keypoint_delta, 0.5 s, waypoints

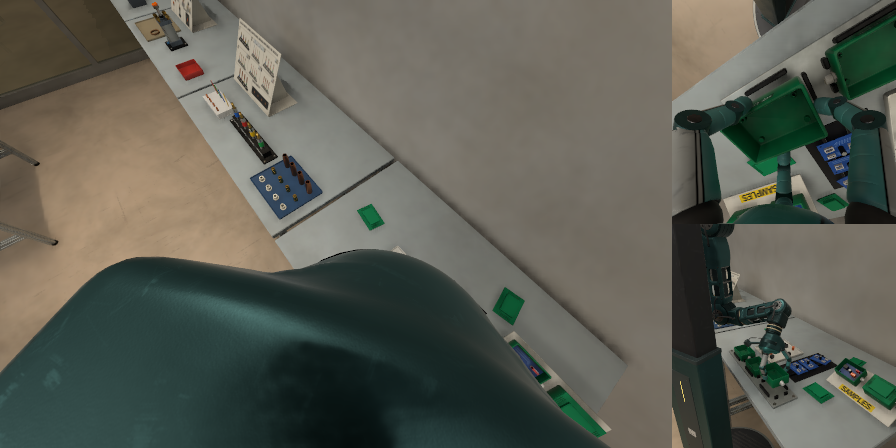R 239 767 -147, 0 100 0, 38 0 92, 81, tips 0 -50 152, 41 24 152, -43 25 152. Base. Camera 859, 0 90 43, 100 0 0

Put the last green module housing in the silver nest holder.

R497542502508501514495500487t500515498i491492499m514483496 B500500500
